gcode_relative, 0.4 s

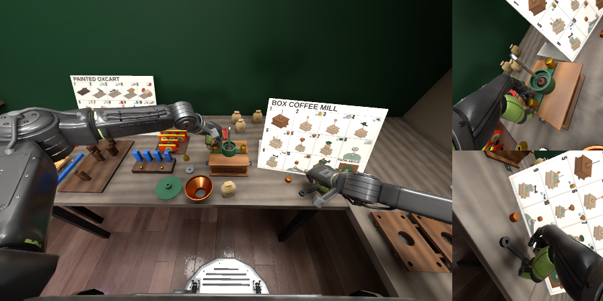R 409 -350 29, 10 -30 -95, 94 33 0, 16, tips 18 25 107, 17 68 108, 6 44 74, -10 40 66, -21 39 60. L 546 51 115, 0 1 -100, -80 61 0, 20, tips 15 -28 125, 24 -64 126, 6 -63 126, -10 -40 66, -22 -39 60. Base. Head 0 47. Camera 103 -1 558, 69 0 -73, 0 -100 0

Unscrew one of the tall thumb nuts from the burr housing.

T1 G91 G1 X0.0 Y-0.3 Z-0.1 A0.0 B0.0 C0.0 S15.9
T2 G91 G1 X-0.6 Y-0.7 Z-0.7 A0.0 B-0.3 C38.4 S1.4
T2 M100 (thumb) 1.2 -13.3 -5.2
T2 M100 (index) -1.7 10.4 -2.3
T2 M100 (middle) -1.4 8.3 -2.9
T2 M100 (ring) 0.1 0.0 -3.0
T2 M100 (little) 0.9 0.0 -3.3
